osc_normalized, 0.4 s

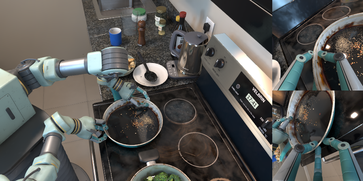R 340 265 40, 30 64 -71, -35 -62 -71, 14, tips 0 -8 147, 22 13 147, -9 7 147. L 427 496 34, 84 19 -51, 31 -94 16, 0, tips 0 9 144, 4 -4 147, -6 -5 146. Camera 761 -149 870, -36 60 -72, 86 51 -1

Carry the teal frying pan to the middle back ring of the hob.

[0.000, 0.002, -0.004, 0.000, 0.000, 0.000, 0.73, 0.000, -0.115, 0.053, 0.021, 0.047, 0.005, -0.049, 0.059, 0.022, 0.000, 0.000, 0.000, 0.000, 0.000, 0.000, 0.60, 0.000, 0.000, 0.000, 0.000, 0.000, 0.000, 0.000, 0.000, 0.000]
